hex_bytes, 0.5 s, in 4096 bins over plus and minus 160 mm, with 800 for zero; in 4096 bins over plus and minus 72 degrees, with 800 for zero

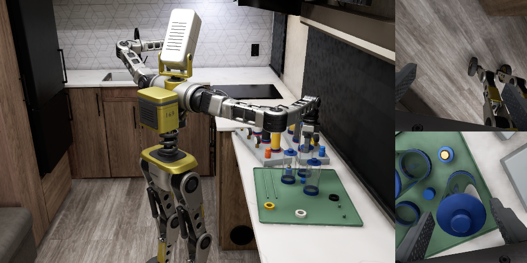R 475 716 1549, 0 100 0, 34 0 94, 72. L -136 566 2191, 0 100 0, 68 0 -74, 110. Base. Camera 862, -1 38 93, 100 1 0

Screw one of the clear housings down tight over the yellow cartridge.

7FF7FE8B48028027F258A800800800800800800000800800800
